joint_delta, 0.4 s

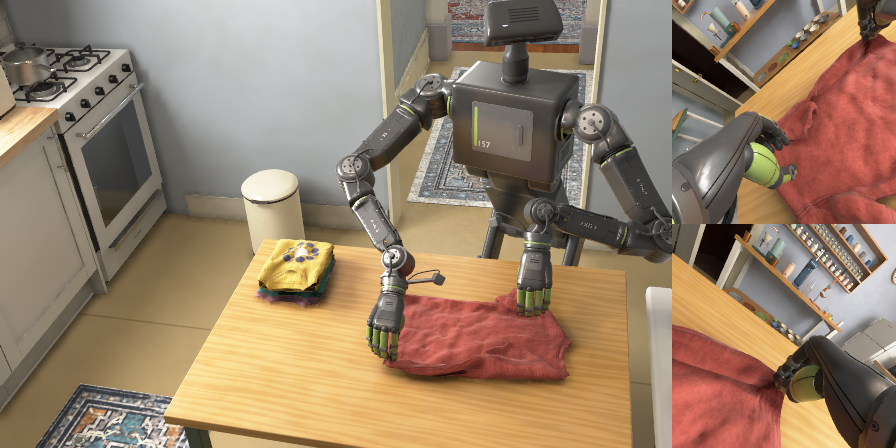R joints 69 20 -94 72 16 -39 74, 657 -31 49, 33 9 -94, 90 26 34, 0, tips 14 42 123, 22 48 125, 4 47 125, -12 47 122, -28 49 109. L joints 33 45 -48 131 22 -101 72, 415 198 102, -1 -1 -100, -96 -27 1, 30, tips 15 -24 125, 21 -69 125, 4 -69 125, -13 -70 121, -27 -72 109. Torso joints 440. Base. Camera 1804 674 1352, -67 -48 -56, -53 84 -9

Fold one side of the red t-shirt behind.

R485513512526453491524500t504525488i497485492m501493496r500500500 L500500500499500500500501t500500500i500500500m500500500r500500500l500501500 B500500500
